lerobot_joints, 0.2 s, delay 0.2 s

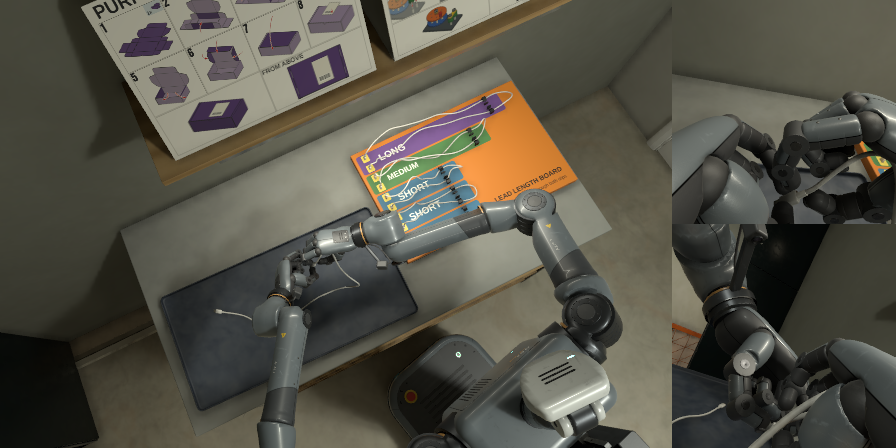R joints 59 40 -73 97 41 -8 43, 604 128 156, 14 61 -78, 52 62 58, 8, tips 17 29 107, 25 63 109, 6 44 75, -13 40 67. L joints 63 77 -74 108 108 -24 46, 601 134 142, -18 -75 -64, -98 9 17, 0, tips 17 -34 107, 25 -55 109, 6 -45 64, -14 -43 56. Torso joints 650. Base. Camera 286 218 1508, 25 -14 -96, -63 -77 -5
{"right_j1.pos": 59.1, "right_j2.pos": 40.4, "right_j3.pos": -72.7, "right_j4.pos": 96.8, "right_j5.pos": 40.7, "right_j6.pos": -7.7, "right_j7.pos": 42.8, "right_grip.pos": 8, "right_thumb_x.pos": 17.5, "right_thumb_y.pos": 29.5, "right_thumb_z.pos": 107.3, "right_index_x.pos": 25.4, "right_index_y.pos": 62.9, "right_index_z.pos": 108.9, "right_middle_x.pos": 5.6, "right_middle_y.pos": 44.1, "right_middle_z.pos": 74.8, "right_ring_x.pos": -13.1, "right_ring_y.pos": 40.4, "right_ring_z.pos": 66.6, "left_j1.pos": 63.2, "left_j2.pos": 77.1, "left_j3.pos": -74.4, "left_j4.pos": 108.4, "left_j5.pos": 108.0, "left_j6.pos": -23.8, "left_j7.pos": 46.1, "left_grip.pos": 0, "left_thumb_x.pos": 17.1, "left_thumb_y.pos": -34.0, "left_thumb_z.pos": 107.2, "left_index_x.pos": 24.7, "left_index_y.pos": -55.3, "left_index_z.pos": 108.9, "left_middle_x.pos": 5.6, "left_middle_y.pos": -45.1, "left_middle_z.pos": 63.6, "left_ring_x.pos": -13.6, "left_ring_y.pos": -42.9, "left_ring_z.pos": 56.3, "t1.pos": 649.6, "forward.pos": 0.0, "left.pos": 0.0, "turn_left.pos": 0.0}

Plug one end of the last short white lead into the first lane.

{"right_j1.pos": 58.3, "right_j2.pos": 39.2, "right_j3.pos": -71.9, "right_j4.pos": 96.0, "right_j5.pos": 39.7, "right_j6.pos": -8.8, "right_j7.pos": 42.8, "right_grip.pos": 2, "right_thumb_x.pos": 17.1, "right_thumb_y.pos": 30.7, "right_thumb_z.pos": 107.2, "right_index_x.pos": 25.4, "right_index_y.pos": 61.7, "right_index_z.pos": 108.8, "right_middle_x.pos": 5.6, "right_middle_y.pos": 43.1, "right_middle_z.pos": 74.8, "right_ring_x.pos": -13.1, "right_ring_y.pos": 39.4, "right_ring_z.pos": 66.7, "left_j1.pos": 63.2, "left_j2.pos": 77.1, "left_j3.pos": -74.5, "left_j4.pos": 108.5, "left_j5.pos": 108.0, "left_j6.pos": -23.8, "left_j7.pos": 46.1, "left_grip.pos": 0, "left_thumb_x.pos": 18.4, "left_thumb_y.pos": -44.4, "left_thumb_z.pos": 102.5, "left_index_x.pos": 23.7, "left_index_y.pos": -44.4, "left_index_z.pos": 101.9, "left_middle_x.pos": 5.6, "left_middle_y.pos": -45.1, "left_middle_z.pos": 63.6, "left_ring_x.pos": -13.5, "left_ring_y.pos": -42.9, "left_ring_z.pos": 56.2, "t1.pos": 649.6, "forward.pos": 0.0, "left.pos": 0.0, "turn_left.pos": 0.0}
